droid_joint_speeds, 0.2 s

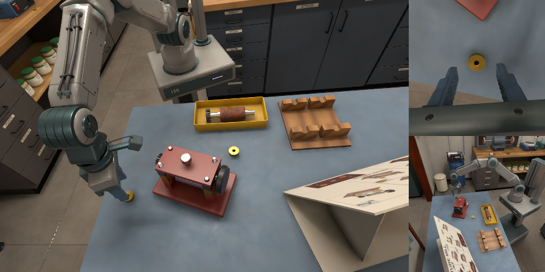R joints 36 46 17 67 -13 68 -109, 627 -290 70, 0 -1 -100, 100 0 0, 50. Torso joints 459. Camera 947 -119 548, -62 11 -77, 32 94 -12

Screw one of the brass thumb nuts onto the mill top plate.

[0.05, 0.13, 0.01, 0.02, -0.03, -0.12, -0.14, 0.54, 0.000]
